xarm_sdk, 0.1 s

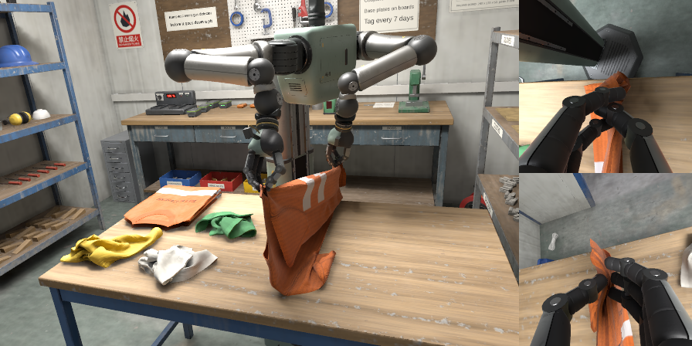R 338 -624 1081, 32 -48 -82, -93 -31 -19, 2, tips 0 -7 141, 23 8 145, 0 13 146, -23 8 145. L 186 -85 964, -28 13 -95, 93 29 -23, 0, tips 0 -8 140, 23 14 138, 0 -19 152, -23 8 142. Base. Camera 1010 -1290 1449, -68 66 -33, 71 70 -8
right.set_servo_cartesian([337.6, -623.8, 1080.9, -167.2, -33.1, -78.5])
right.set_gripper_position(14)
right.move_thumb(0.0, -6.9, 141.1)
right.move_index(23.0, 7.7, 144.6)
right.move_middle(0.0, 12.9, 146.4)
right.move_ring(-23.0, 8.4, 144.9)
left.set_servo_cartesian([185.8, -85.1, 963.7, -166.2, -11.4, 104.5])
left.set_gripper_position(0)
left.move_thumb(0.0, -7.6, 140.5)
left.move_index(23.0, 14.2, 138.1)
left.move_middle(0.0, -19.3, 152.1)
left.move_ring(-23.0, 8.0, 142.1)
base.move(0.0, 0.0, 0.0)

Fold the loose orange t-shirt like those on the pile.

right.set_servo_cartesian([340.5, -624.0, 1079.6, -167.3, -33.0, -78.4])
right.set_gripper_position(0)
right.move_thumb(0.0, 15.3, 127.5)
right.move_index(23.0, -4.8, 138.7)
right.move_middle(0.0, -5.9, 138.3)
right.move_ring(-23.0, -4.5, 138.9)
left.set_servo_cartesian([187.1, -84.0, 962.2, -166.2, -11.5, 104.5])
left.move_thumb(0.0, -26.6, 124.8)
left.move_index(23.0, 13.7, 137.9)
left.move_middle(0.0, 18.8, 135.1)
left.move_ring(-23.0, 15.5, 137.6)
base.move(0.0, 0.1, 0.0)
